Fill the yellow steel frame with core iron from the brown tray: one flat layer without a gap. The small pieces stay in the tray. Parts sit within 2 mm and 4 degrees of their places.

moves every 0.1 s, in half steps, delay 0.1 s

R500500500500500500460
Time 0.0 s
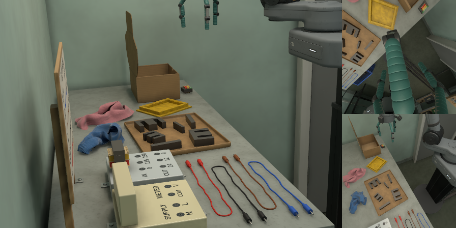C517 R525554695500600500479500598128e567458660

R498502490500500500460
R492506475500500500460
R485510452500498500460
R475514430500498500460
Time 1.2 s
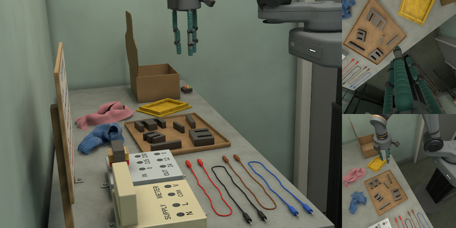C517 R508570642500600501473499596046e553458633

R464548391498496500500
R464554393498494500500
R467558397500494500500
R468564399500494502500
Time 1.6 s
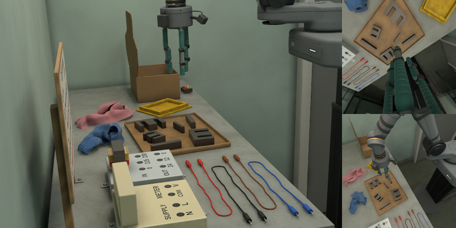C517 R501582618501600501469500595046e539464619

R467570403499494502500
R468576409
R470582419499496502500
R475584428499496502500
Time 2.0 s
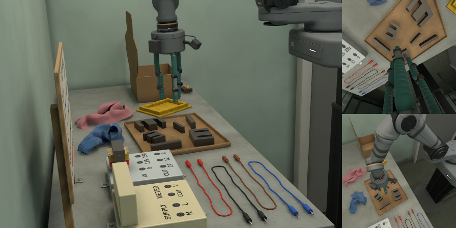C517 R494599598501600501466500594046e526476604

R478578443
R484568459499498502500
R488552474
R492538485
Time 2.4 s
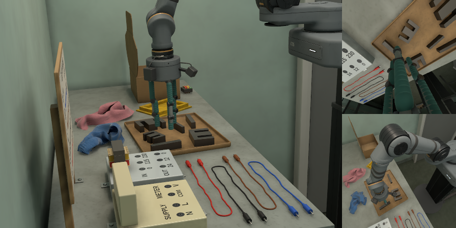C517 R491612588501600501465500594046e519486597

R496522493
R498510499
hold
R500500500
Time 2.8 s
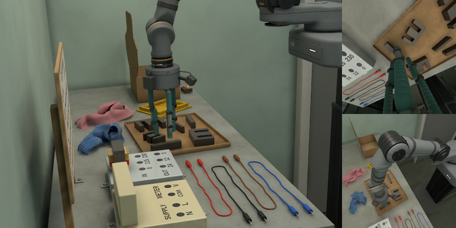C517 R491617587500600500465500594046e517491595

R500500500
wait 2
R502506500
R505516495
R505522495
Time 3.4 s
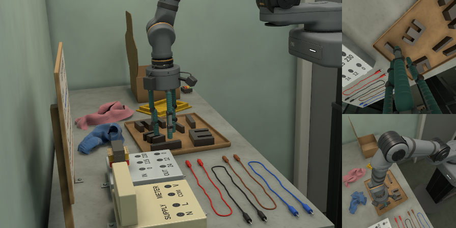C517 R491619586500600500465500594046e516492594

R501524498500498500500
R500522500
R500516500
R500510500
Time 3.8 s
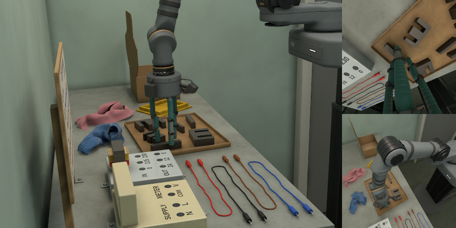C517 R491623586500600500464500593046e515496593

hold
hold
R500500500500500500468
R500502500
hold
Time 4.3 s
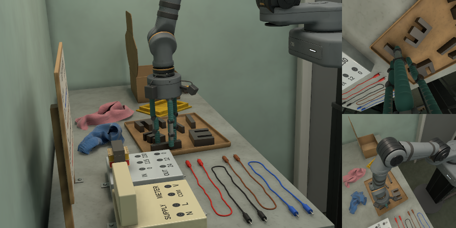C517 R491624586500600500464500593044e514496593

hold
hold
hold
hold
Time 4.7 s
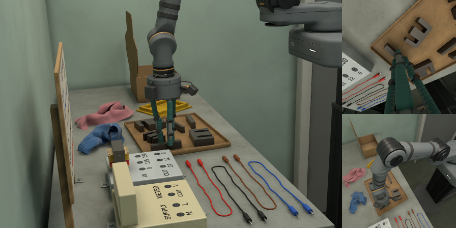C517 R491624586500600500464500593025e514496593

hold
hold
hold
R500486500
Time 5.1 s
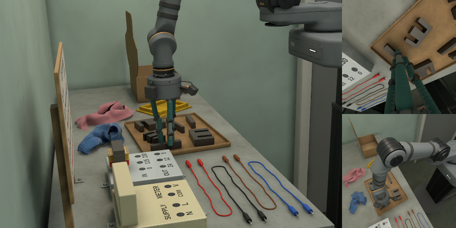C517 R491624586500600500464500593025e514496593

R500472502
R499454513
R499444529500498500500
R495454565500496500500
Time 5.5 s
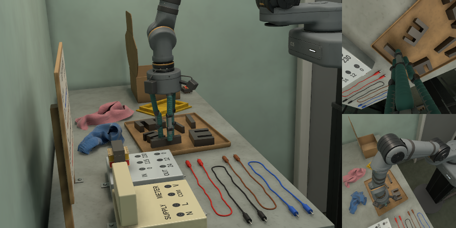C517 R491617588500600500463500593024e517489596

R492474596500494500500
R492490613498490499500
R490498615500490498500
R492500615500490500500
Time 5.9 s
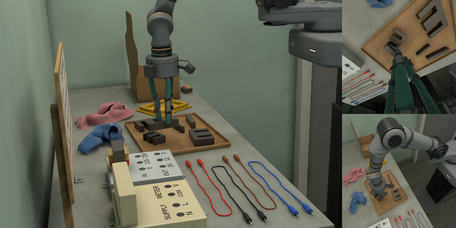C517 R490612606500600500459500591024e517486610

R492498615500488502500
R492498615500486502500
R491498617502486500500
R490498615502488500500
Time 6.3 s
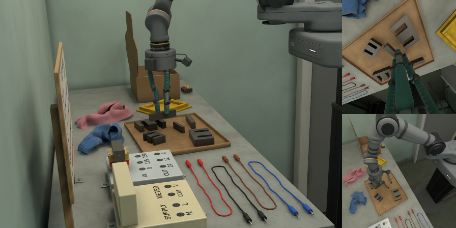C517 R487612634500600500449501586024e517488634

R490498613500488500500
R492500613500486502500
R493498617500486502500
R493498617500488502500
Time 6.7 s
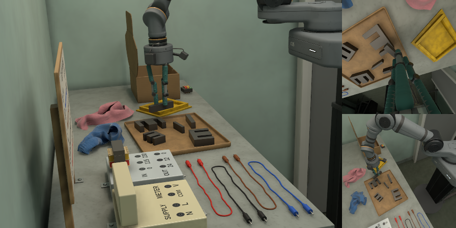C517 R485612656501600500442501582024e519491647

R490498615500488502500
R490500613502490501500
R491500609502492501500
R493506598500492502500
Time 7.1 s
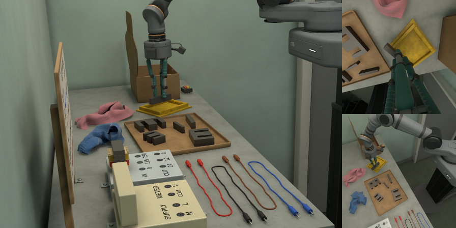C517 R483612682500600500435501576024e522498664

R493512582500494502500
R494518553502496501500
R496520528
R498516507
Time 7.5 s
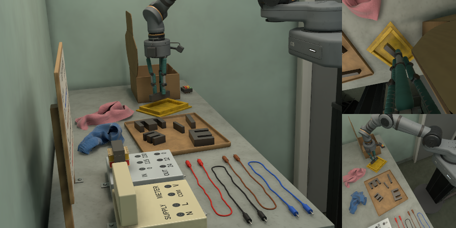C517 R482616700500600500431500573024e524510675

R498508500
R498504500
hold
hold
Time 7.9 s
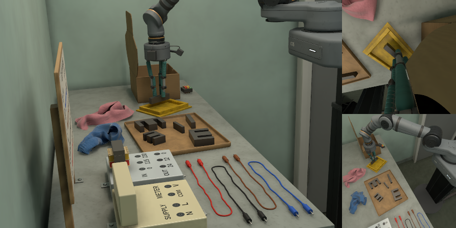C517 R482618701500600501431500573024e524511675

hold
R500508502498498500500
R499518504
R499522502499500502500
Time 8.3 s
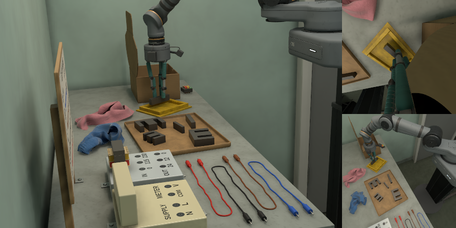C517 R482620701500600500431500572024e524514676

R500520500
R502514500
R500508502
R500506502
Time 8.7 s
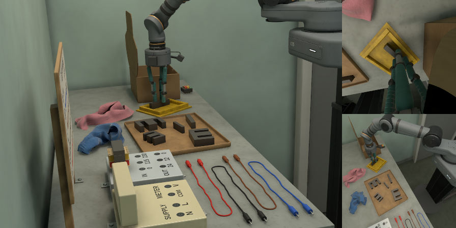C517 R482623701499600500431500572024e524516676

R500506500
hold
hold
R500506500498498500521
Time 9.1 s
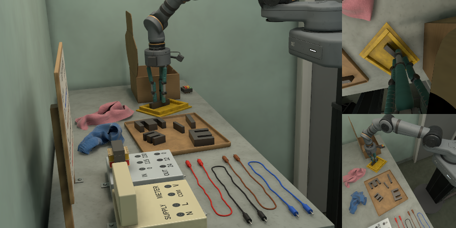C517 R482623701500600500431500572024e524517676

hold
hold
hold
R500498500
